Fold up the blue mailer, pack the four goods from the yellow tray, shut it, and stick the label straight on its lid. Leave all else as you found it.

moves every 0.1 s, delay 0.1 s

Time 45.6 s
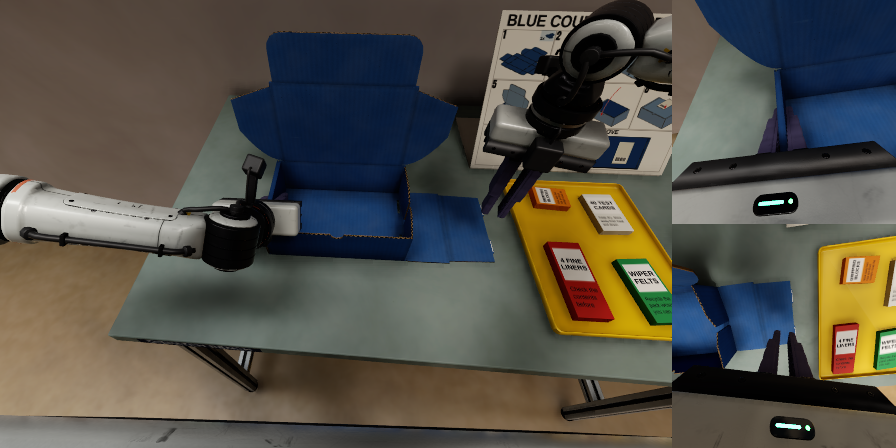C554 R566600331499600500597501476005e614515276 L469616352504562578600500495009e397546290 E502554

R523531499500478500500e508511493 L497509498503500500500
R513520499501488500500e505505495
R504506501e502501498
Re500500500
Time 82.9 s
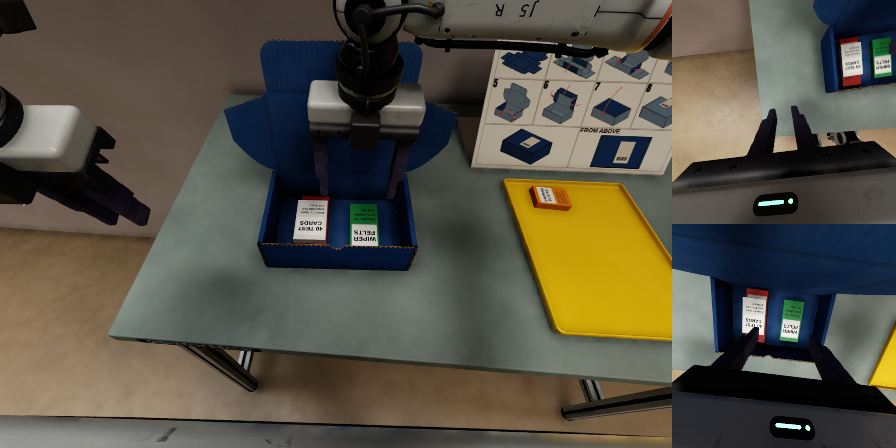C555 R510588331500600507600501495092e579514297 L432575308501597526600500498027e366522255 E502554

R559502491503501499500e552498474
R560502492503502499500e547499471
R560502492502502499500e546503467
R560502494503501499500e544506463
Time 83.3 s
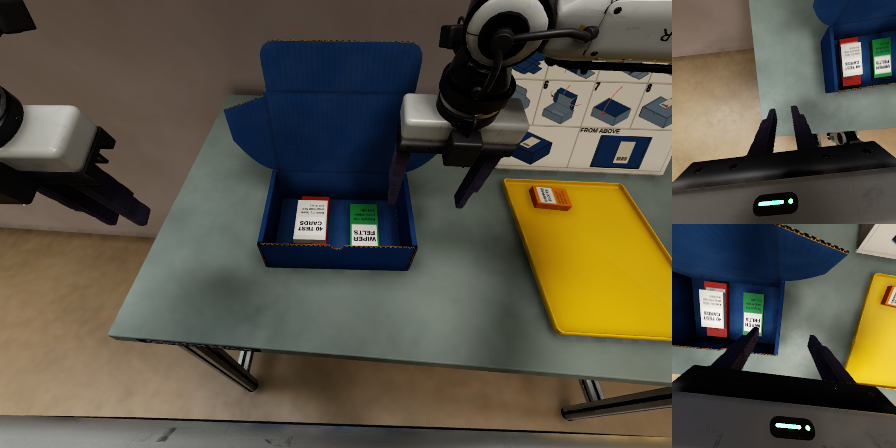C555 R536589327500599513600500493092e603513285 L432575308501597526600500498027e366522255 E502554

R560501496503501499500e539507461
R559501498503502499500
R559501501503502499500
R558501507503501499500
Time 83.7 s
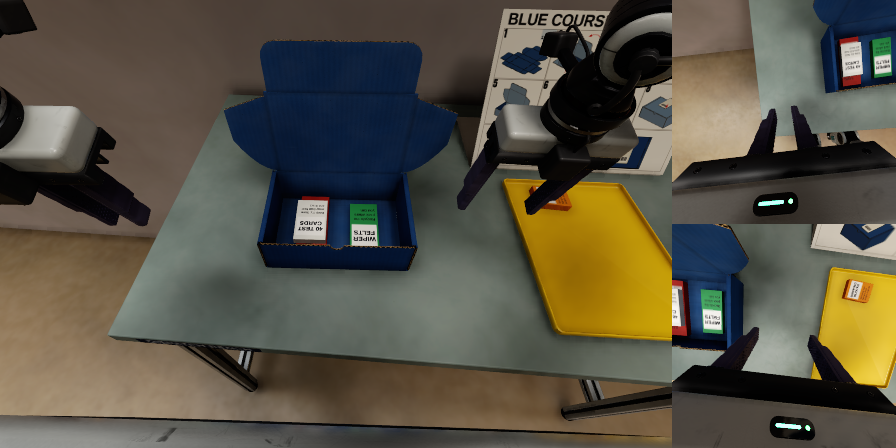C555 R563589325501598518600501491092e621517267 L432575308501597526600500498027e366522255 E502554

R557501513503501499500
R553501523504502499500
R548501533504502499500
R542501541e495496510
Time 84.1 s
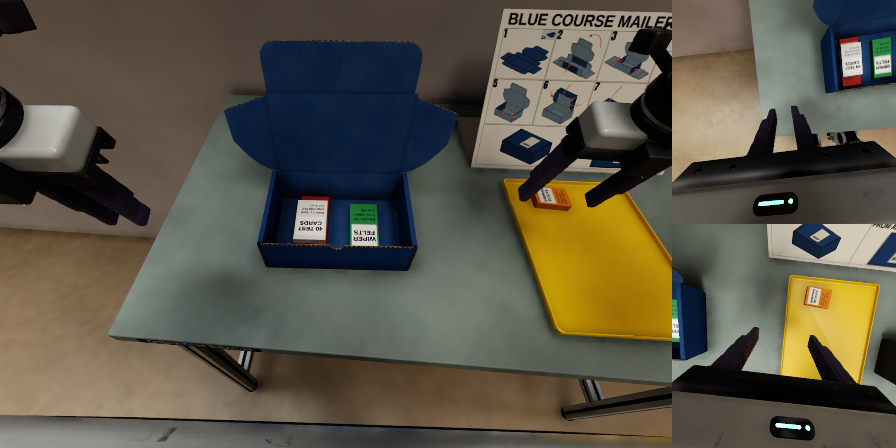C554 R585589330502597522599501490092e630522254 L432575308501597526600500498027e366522255 E502554

R536504545501501499500
R529514541
R522525532
R512518519
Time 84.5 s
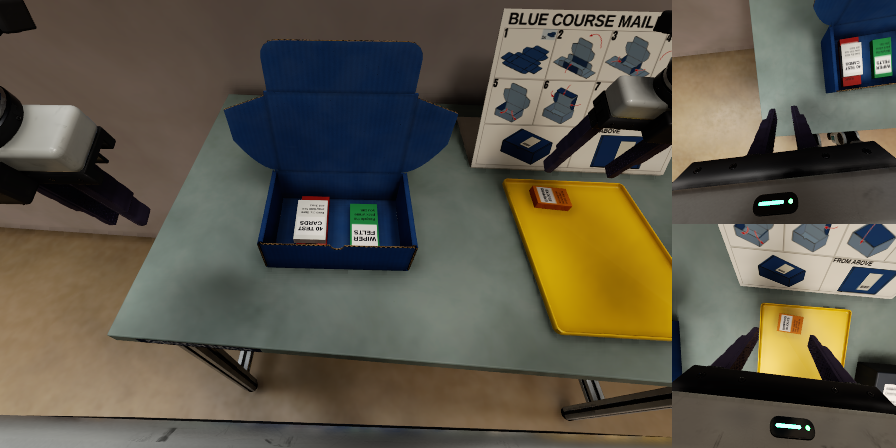C555 R605592349502597525599501488092e626521261 L432575308501597526600500498027e367522255 E502554

hold
hold
R499500500
hold
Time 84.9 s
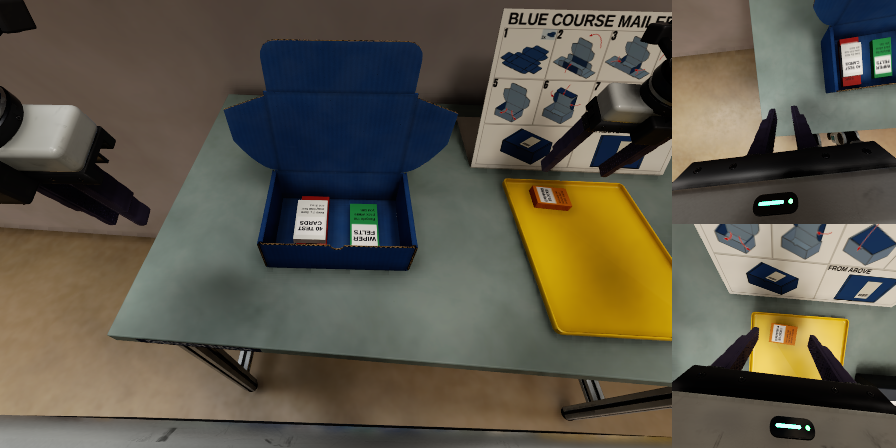C554 R608597354503597525599500488092e624523265 L432575308501597526600500498027e367522255 E502554

hold
hold
R499501500
hold
hold
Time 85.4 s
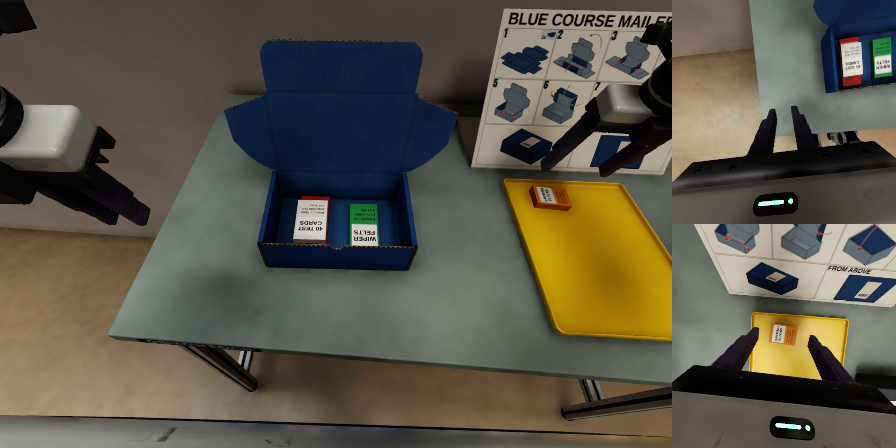C555 R608597354503597525599500488092e624523265 L432575308501597526600500498027e367522255 E502554

hold
R500513499
R500527498500501500500
R501533499
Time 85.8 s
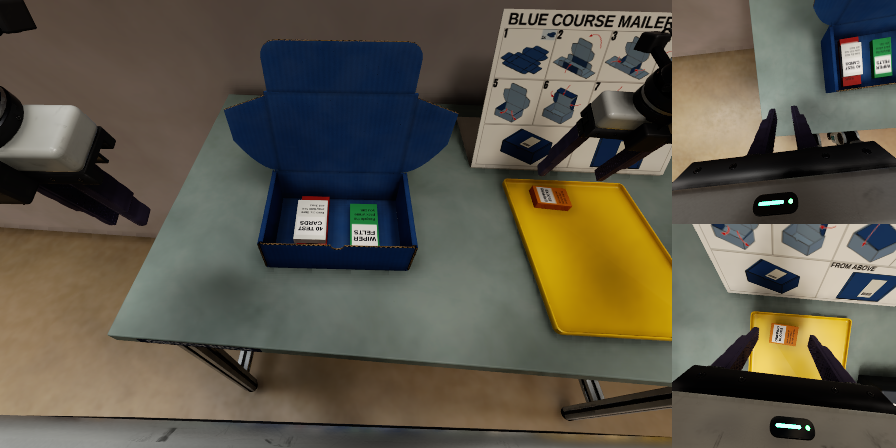C554 R608601354503597525599500487092e624524265 L432575308501597526600500498027e367522255 E502554

R501531500
R500527500
R499522500
R500513500
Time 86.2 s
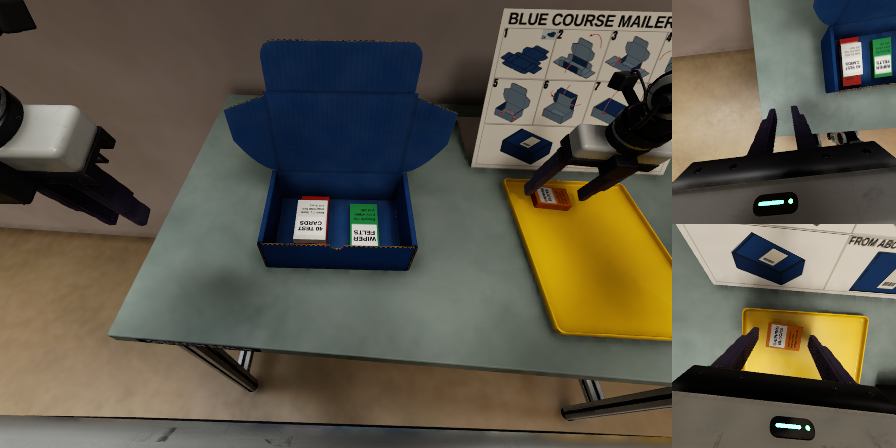C555 R608614354503597525599500487092e623529266 L432575308501597526600500498027e367522255 E502554

R501506500
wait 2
R500500500500500500460
R500500500500500500460
R500500500500500500460
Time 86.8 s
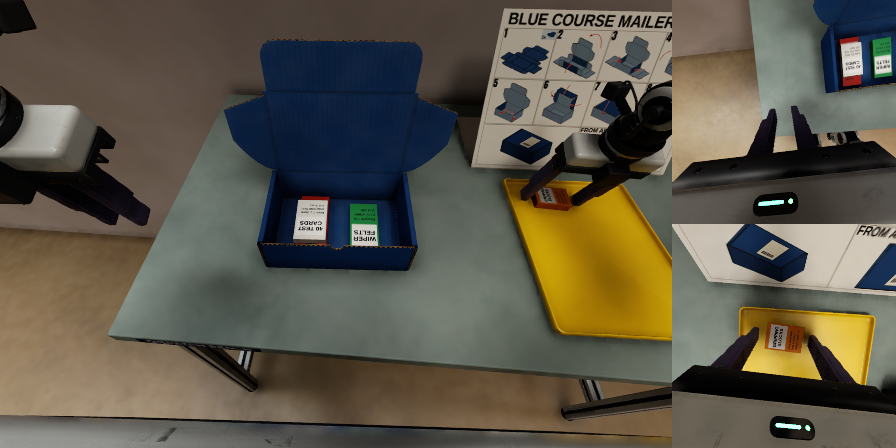C555 R608617354503597525599500487092e623530267 L432575308501597526600500498027e367522255 E502554

hold
R500500500500500500460
R500500500500500500460
R500500500500500500490
